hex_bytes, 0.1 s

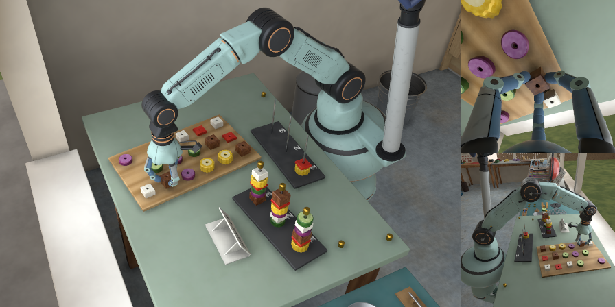R -162 1008 966, 1 100 1, -45 1 -89, 31, tips 0 -24 146, 18 11 145, -22 14 146. Base. Camera 1054, 1 69 73, 100 -2 0

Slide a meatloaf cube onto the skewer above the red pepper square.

83E7D27A6800800800E2D800800800800800800800800800800800800
